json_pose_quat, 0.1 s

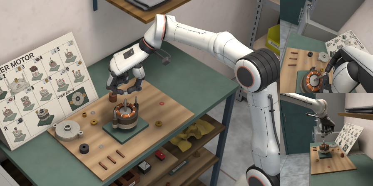R 653 -16 186, 1 2 -100, 64 77 2, 1, tips 24 50 154, 25 82 157, 9 63 92, -14 60 82, -31 59 74. Camera -165 944 1325, 46 -59 -67, -78 -63 2
{"arm": {"position": [0.653, -0.016, 0.186], "rotation": [0.000, 0.342, 0.940, 0.010], "gripper": 0.001, "thumb": [0.024, 0.050, 0.154], "index": [0.025, 0.082, 0.157], "middle": [0.009, 0.063, 0.092], "ring": [-0.014, 0.060, 0.082], "little": [-0.031, 0.059, 0.074]}}

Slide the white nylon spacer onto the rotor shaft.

{"arm": {"position": [0.651, -0.014, 0.180], "gripper": 0.000, "thumb": [0.025, 0.054, 0.153], "index": [0.027, 0.078, 0.156], "ring": [-0.014, 0.060, 0.081], "little": [-0.030, 0.058, 0.075]}}
